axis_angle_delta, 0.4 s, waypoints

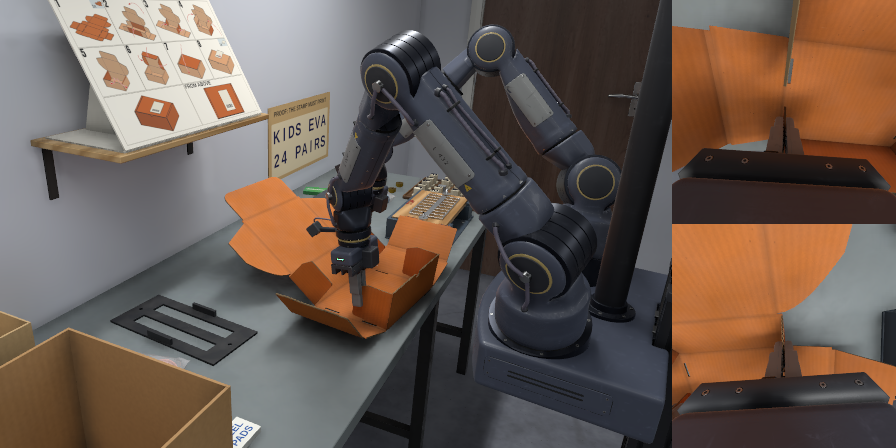R 530 -119 85, 12 -1 -99, -2 -100 0, 2. L 410 112 52, -14 0 -99, -1 -100 0, 3. Base. Camera -51 1020 613, 46 -81 -37, -86 -51 3

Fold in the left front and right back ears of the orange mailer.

right position: -2.9 0.0 0.0; rotation: 0.00 -1.00 0.05 18.0; gripper: 0.0
left position: 0.2 -0.1 0.0; rotation: -0.79 -0.57 -0.22 0.3; gripper: 0.4
base: 0.0 0.0 0.0
